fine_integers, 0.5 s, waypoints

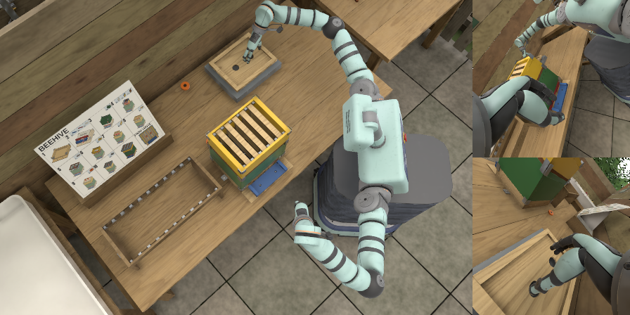R 613 -450 132, -1 2 -100, 59 81 1, 75, tips 13 -4 105, 17 84 106, 3 82 106. L 427 297 288, 0 0 -100, -12 99 0, 26, tips 12 -20 104, 17 -58 106, 3 -59 106. Base. Camera 620 609 1740, 3 -33 -94, -100 -5 -1
61280,-44988,13221,-9630,-29705,-280,7482,1252,-437,10480,1728,8362,10578,291,8248,10558,42677,29716,28835,-1961,31341,19,2592,1236,-1987,10441,1744,-5818,10561,299,-5859,10551,0,0,0

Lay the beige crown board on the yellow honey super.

65838,-45245,10756,-11958,-28985,-78,7476,1259,-429,10484,1724,8355,10581,297,8243,10551,42707,29724,28775,-1958,31354,15,2595,1222,-1999,10441,1741,-5792,10562,302,-5865,10548,-1,-11,1
